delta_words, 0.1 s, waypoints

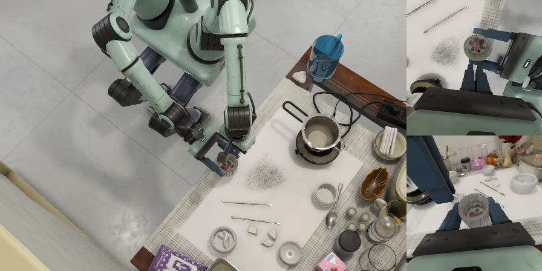R 22 1390 475, 74 31 -60, -63 0 -78, 60. L 47 1338 507, 0 100 0, -78 0 63, 8. Camera 1467, -3 92 38, 100 4 0

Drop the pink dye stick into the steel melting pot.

R up 4 tipaway 0 close 1 L left 1 down 1 tipaway 0 open 1
